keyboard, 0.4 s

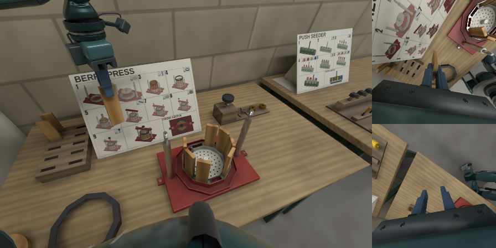R 526 207 302, 0 100 0, -39 0 -92, 33. L -200 208 347, -4 100 -3, 65 0 -76, 9. Base. Head 5 43. Camera 491, 0 68 73, 100 0 0

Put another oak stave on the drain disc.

L> d114 r4 s1 k1 q8 x9
